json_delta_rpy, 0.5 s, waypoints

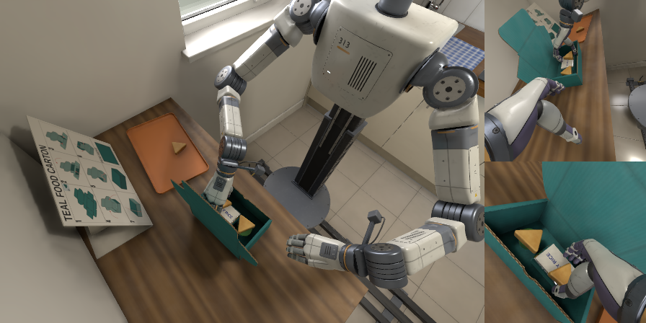R 580 -49 931, 0 0 -100, 92 38 0, 68, tips 15 5 125, 21 87 126, 3 88 126, -12 85 122, -28 89 109. L 495 248 1019, -15 -9 -98, -49 87 0, 96, tips 15 12 123, 21 -105 124, 4 -106 125, -12 -107 122, -27 -103 103. Base. Camera 779 218 1724, -39 -37 -84, -74 68 4

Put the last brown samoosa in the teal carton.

{"right": {"position": {"x": -2.5, "y": -8.4, "z": 41.0}, "rotation": {"roll": 0.0, "pitch": 0.1, "yaw": 0.5}, "grip": 0.70, "thumb": {"thumb_x": 0.0, "thumb_y": 0.8, "thumb_z": 0.0}, "index": {"index_x": 0.0, "index_y": 0.6, "index_z": -0.1}, "middle": {"middle_x": 0.0, "middle_y": -0.6, "middle_z": 0.0}, "ring": {"ring_x": 0.0, "ring_y": 2.4, "ring_z": 0.0}, "little": {"little_x": -0.6, "little_y": -0.2, "little_z": 0.3}}, "left": {"position": {"x": -0.2, "y": -0.2, "z": 0.2}, "thumb": {"thumb_x": -0.1, "thumb_y": 0.1, "thumb_z": 0.3}, "index": {"index_x": -0.1, "index_y": -0.2, "index_z": 0.3}, "middle": {"middle_x": 0.1, "middle_y": 0.5, "middle_z": 0.4}, "ring": {"ring_x": 0.1, "ring_y": 0.0, "ring_z": 0.0}, "little": {"little_x": -0.3, "little_y": -1.7, "little_z": -1.1}}}
